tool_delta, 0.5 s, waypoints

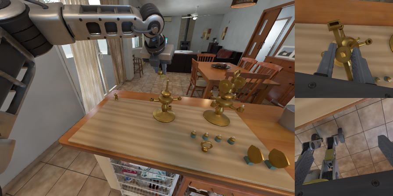R 386 211 86, 0 100 0, 94 0 -35, 110. L 61 126 452, 25 79 56, 91 0 -41, 27. Base. Head 20 31. Camera 429, 0 52 85, 100 0 0

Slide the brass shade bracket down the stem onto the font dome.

R500500500 L526529534500500500473 B500500500
